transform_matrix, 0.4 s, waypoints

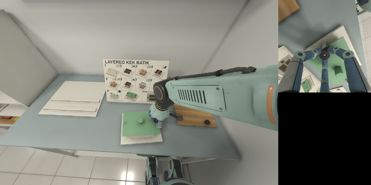R 280 135 908, -1 0 -100, -56 83 1, 23, tips 0 -19 146, 18 7 146, -18 11 146. Base. Camera 59 215 1400, 64 5 -76, 8 -100 0
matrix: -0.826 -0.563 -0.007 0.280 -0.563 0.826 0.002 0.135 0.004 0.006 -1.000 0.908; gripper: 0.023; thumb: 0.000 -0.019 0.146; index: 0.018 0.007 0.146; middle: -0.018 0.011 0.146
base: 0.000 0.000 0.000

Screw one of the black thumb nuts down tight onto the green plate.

matrix: -0.939 0.345 -0.009 0.281 0.345 0.939 0.007 0.136 0.011 0.003 -1.000 0.908; gripper: 0.008; thumb: 0.000 -0.010 0.143; index: 0.005 0.003 0.140; middle: -0.006 0.004 0.141
